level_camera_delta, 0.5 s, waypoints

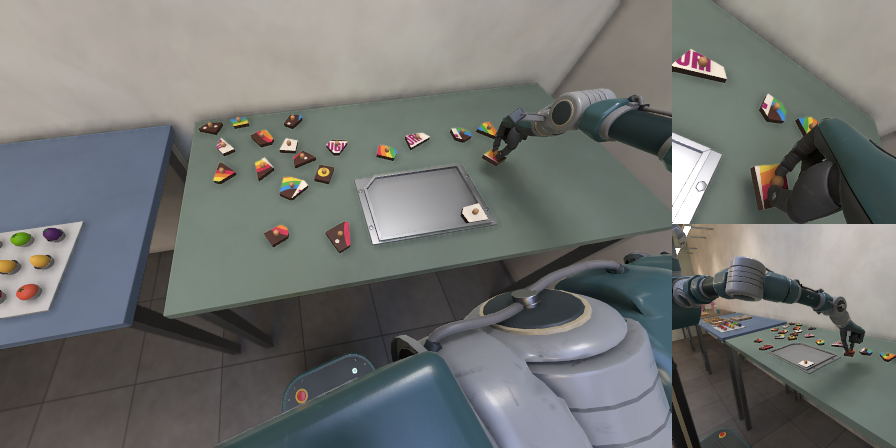R 442 496 540, 0 100 0, -1 0 100, 3, tips 15 33 124, 16 57 126, 7 44 65, -10 42 58, -22 41 52. Base. Head -22 58. Camera 572, 0 85 52, 100 0 0

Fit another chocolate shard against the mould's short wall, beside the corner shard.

R444501433501416501497t501508498i501493497m500500500r500500500l501499501 B500500500
